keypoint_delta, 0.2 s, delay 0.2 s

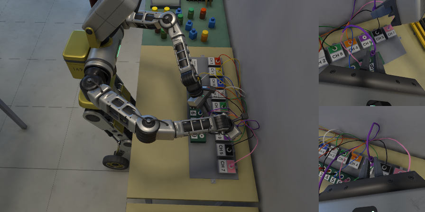R 356 1018 512, 54 79 30, 48 0 -88, 12. L 236 1016 593, 49 79 -37, -61 0 -79, 12. Base. Camera 1205, 0 85 53, 100 0 0

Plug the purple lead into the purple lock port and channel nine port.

R493584530516489494504489515 L480587462519489505504489486 B500500500
